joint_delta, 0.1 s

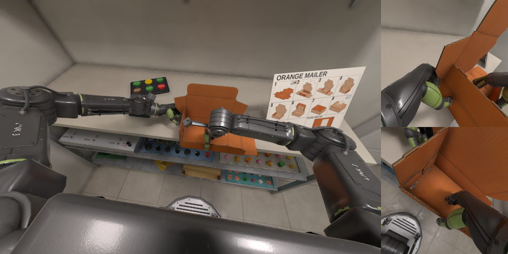R joints 67 25 -84 115 52 -94 85, 375 -25 893, -33 0 -94, 94 3 -33, 59, tips 17 30 126, 20 106 124, 3 101 124, -13 107 122, -28 104 102. L joints 85 48 -119 89 -3 24 145, 488 101 916, -33 -75 -57, -93 37 5, 30, tips 14 -17 124, 14 -81 126, 6 -43 74, -10 -40 66, -21 -39 59. Torso joints 448. Base. Head 8 54. Camera 94 12 1408, 59 8 -81, 14 -99 0

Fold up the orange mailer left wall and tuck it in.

R489499498476527511479499t499501500i501500500m501501501r500500500l500500500 L510488486488505520523476t502484498i503518498m500500497r500500497l501500497 B500500500
